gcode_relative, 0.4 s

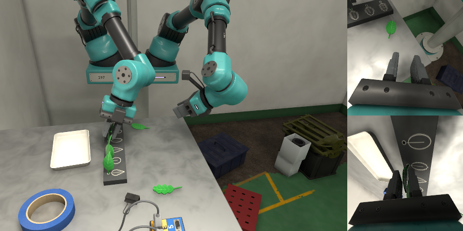R 756 -70 54, 16 -37 -92, -8 92 -38, 17. L 681 160 84, -42 -68 -61, -85 53 0, 28. Camera 1424 16 504, -85 14 -51, 13 99 5

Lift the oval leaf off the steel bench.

T1 G91 G1 X-1.5 Y4.6 Z10.0 A0.0 B0.0 C0.0 S21.5
T2 G91 G1 X2.9 Y2.1 Z5.0
